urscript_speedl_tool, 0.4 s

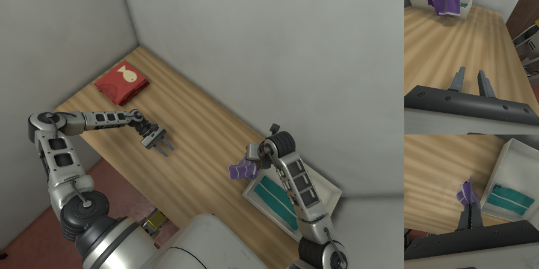R 248 655 144, 4 100 1, 99 -3 -14, 4. L -92 817 214, 67 50 -55, -64 0 -77, 30. Base. Camera 1653, 7 94 35, 100 -8 0

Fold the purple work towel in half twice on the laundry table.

speedl(in_tool([-0.041, 0.048, 0.003, 0.02, -0.04, 0.59]), a=5) # right
rq_move(255) # right
speedl(in_tool([0.000, 0.000, 0.000, 0.00, 0.00, 0.00]), a=5) # left
rq_move(185) # left
set_base([0.000, 0.000, 0.000])
